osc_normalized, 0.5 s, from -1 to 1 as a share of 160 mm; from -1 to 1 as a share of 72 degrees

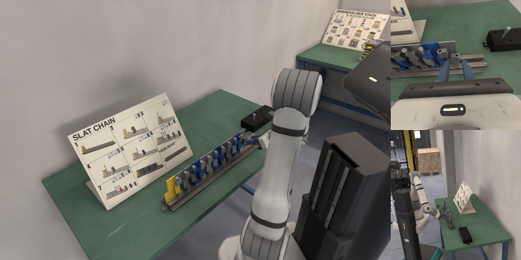R -92 -442 86, 41 -72 -56, -87 -49 0, 30. Base. Camera 298 369 782, -15 -80 -58, -97 23 -6

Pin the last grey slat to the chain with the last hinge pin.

[-0.156, -0.171, 0.531, 0.131, 0.060, 0.130, 0.46, 0.000, 0.000, 0.000]
